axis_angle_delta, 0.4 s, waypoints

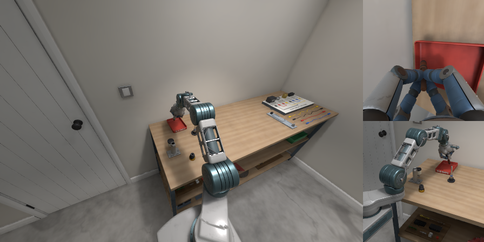R 823 -112 962, 50 5 -87, -67 65 -35, 4, tips 0 -11 157, 11 0 157, 0 12 157, -11 0 156. Base. Camera 21 133 1572, 73 -27 -62, -35 -94 0

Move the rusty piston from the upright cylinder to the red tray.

position: -1.9 -0.1 -2.9; rotation: -0.09 1.00 -0.05 5.3; gripper: 0.0; thumb: 0.0 0.8 -0.4; index: -1.2 0.0 -0.7; middle: 0.1 -1.4 -0.8; ring: 1.1 0.0 -0.6
base: 0.0 0.0 0.0
